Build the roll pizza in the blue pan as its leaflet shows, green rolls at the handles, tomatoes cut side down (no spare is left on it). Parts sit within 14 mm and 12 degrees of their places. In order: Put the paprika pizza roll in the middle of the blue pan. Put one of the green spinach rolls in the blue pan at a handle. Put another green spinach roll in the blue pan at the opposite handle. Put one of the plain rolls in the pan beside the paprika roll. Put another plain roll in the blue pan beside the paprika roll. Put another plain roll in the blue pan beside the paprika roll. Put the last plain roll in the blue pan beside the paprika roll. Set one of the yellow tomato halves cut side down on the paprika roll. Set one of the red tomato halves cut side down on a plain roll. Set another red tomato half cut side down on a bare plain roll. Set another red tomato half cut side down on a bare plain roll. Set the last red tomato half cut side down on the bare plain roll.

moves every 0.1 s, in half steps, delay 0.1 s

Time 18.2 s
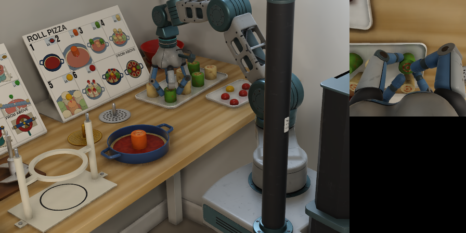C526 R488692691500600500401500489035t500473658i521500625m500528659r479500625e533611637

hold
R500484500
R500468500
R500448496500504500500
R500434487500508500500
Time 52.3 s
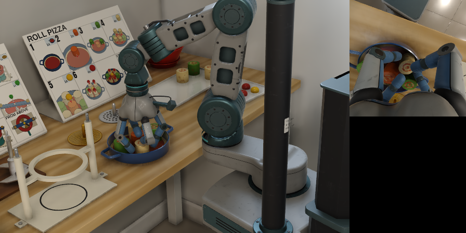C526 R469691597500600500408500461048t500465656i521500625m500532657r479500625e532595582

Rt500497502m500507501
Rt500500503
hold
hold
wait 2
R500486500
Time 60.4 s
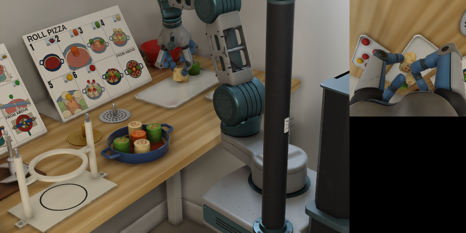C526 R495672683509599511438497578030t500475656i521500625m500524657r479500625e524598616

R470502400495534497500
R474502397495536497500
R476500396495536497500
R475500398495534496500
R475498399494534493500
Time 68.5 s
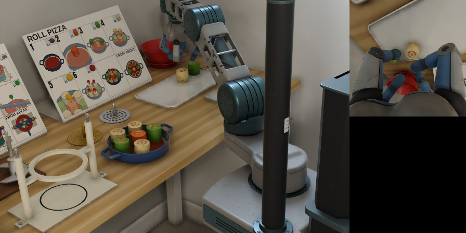C526 R499677732507595530403500523055t500463658i521500625m500537657r479500625e516621646

hold
R500512500
R498526499
R498542499
R498550499499498502500
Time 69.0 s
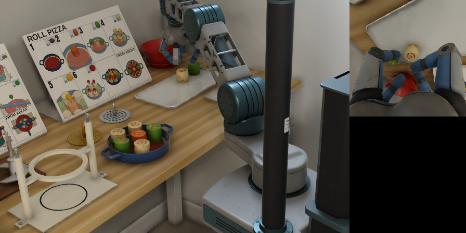C526 R498681731508595530403501523055t500463658i521500625m500537657r479500625e516620645

R497546501
R500538500
R500526500
R500514500
R500506500
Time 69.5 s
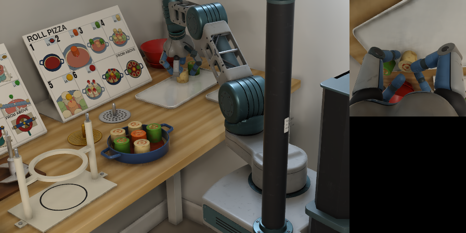C526 R498692731507595530402500522055t500463658i521500625m500537657r479500625e518619646

R500502500
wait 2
Rt500510500m500491501
hold
Rm500490500
Rt500504500
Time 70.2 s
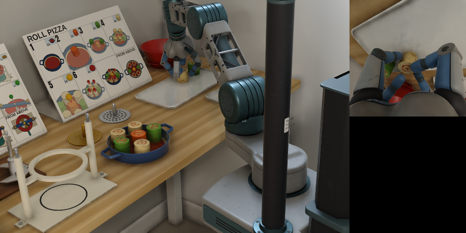C526 R498692731507595530402500522042t500470658i521500625m500532658r479500625e518619646

Rt500505499m500491498
Rt500507498m500488497
Rt500508497m500486496
Rt500509496m500484494
Rt500510495m500483493
Rt500510495m500484493
hold
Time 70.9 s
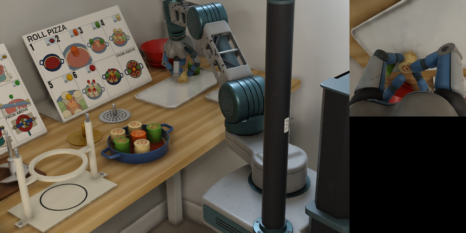C526 R498692731506595530402500522034t500474657i521500625m500527658r479500625e518619646

hold
R500486500
R500470500
R498450495500498500500
R497436483498492499500
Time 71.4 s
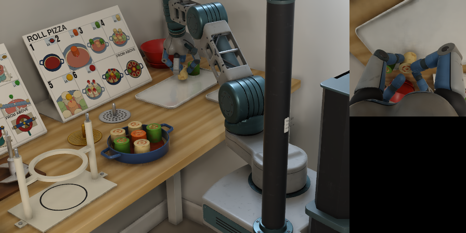C526 R498688731506595530402500522031t500476656i521500625m500525658r479500625e518619645

R489438453495480497500
R481448423493470497500
R477458403493466497500
R479466399492466498500
R479472399492466498500
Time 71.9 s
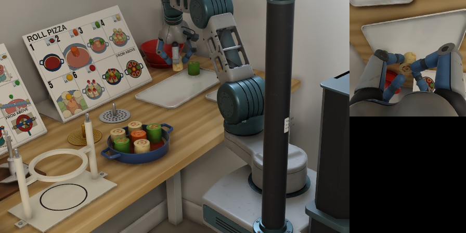C526 R493674714502596527400502499030t500476656i521500625m500525657r479500625e520607633

R478474397492466498500
R479476395494466499500
R479478395494464499500
R481484396494464499500
R483488395496464500500
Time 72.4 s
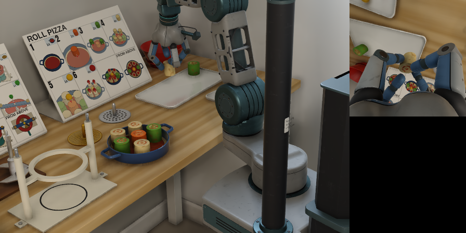C526 R487667686495597522406502466030t500476656i521500625m500525657r479500625e528597613

R486492394495466502500
R487496392495464502500
R490500391496464503500
R491502392498464504500
R493504393498464504500
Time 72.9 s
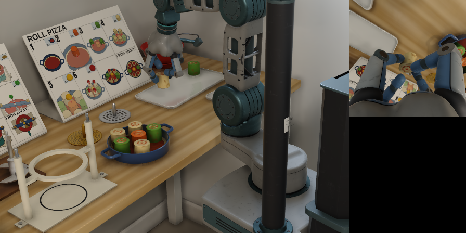C526 R483666657486598517422500438030t500476656i521500625m500525657r479500625e539594594

R493506393499466502500
R494506391501466503500
R494506391500464504500
R495512394500464504500
R496516396502466505500
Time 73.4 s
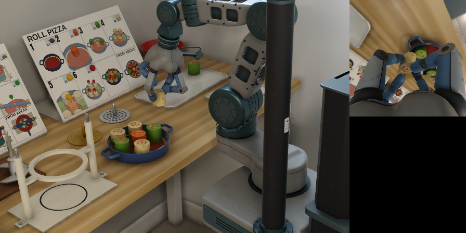C526 R481668628478597513446499416030t500476656i521500625m500524657r479500625e553599580

R495522407502470505500
R497526428503474504500
R497528454501480503500
R499526475501486503500e517508515
R500516491e510502516
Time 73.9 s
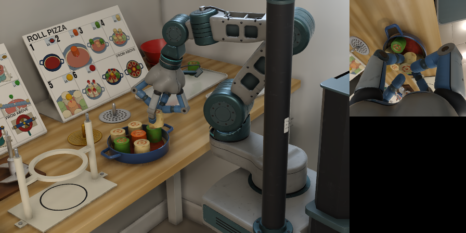C526 R479674608472595510468500405030t500476656i521500625m500524657r479500625e565607576

hold
hold
hold
R502504501e511492538
R503510499e518484575
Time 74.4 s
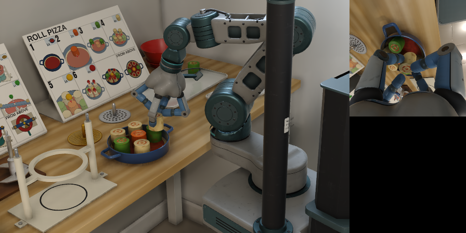C526 R479676608471595510469500405030t500476656i521500625m500524657r479500625e566607578

R507514499e516484578
R508516497e509484564
R504518497e502482547
R502522501e495480535
R500526500e490482526
